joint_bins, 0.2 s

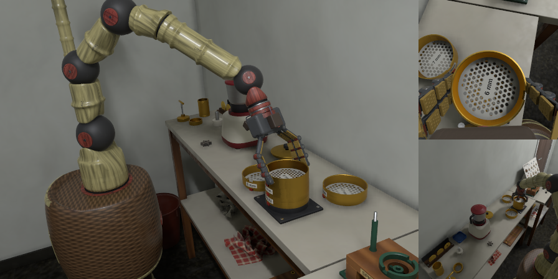R joints 28 0 40 85 -27 35 55, 575 -365 100, 22 -41 -88, -89 -46 -1, 117. Torso joints 98. Base. Camera 262 -1224 574, 12 92 -36, 98 -17 -10

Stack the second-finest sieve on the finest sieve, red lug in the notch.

128 128 128 128 128 128 128 254 128 128 128 128
